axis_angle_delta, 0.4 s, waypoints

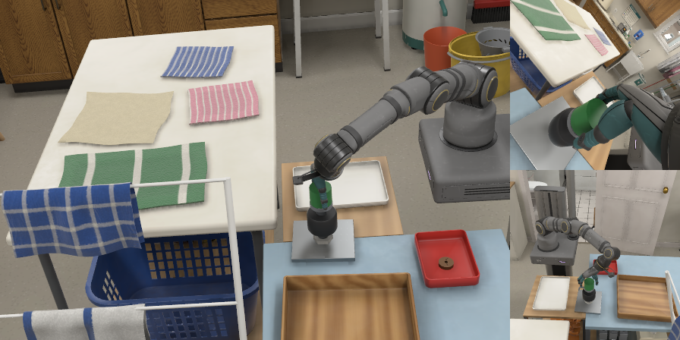R 461 308 151, 0 0 -100, 16 -99 0, 68, tips 12 -1 105, 18 79 106, 4 80 106. Base. Camera 467 1647 1221, 8 -80 -59, -99 -3 -10

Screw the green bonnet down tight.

position: -0.4 -0.3 5.6; rotation: 0.43 -0.62 0.66 7.0; gripper: 8.1; thumb: 0.1 -0.9 -0.2; index: 0.0 1.0 -0.2; middle: 0.0 1.0 -0.1
base: 0.0 0.0 0.0
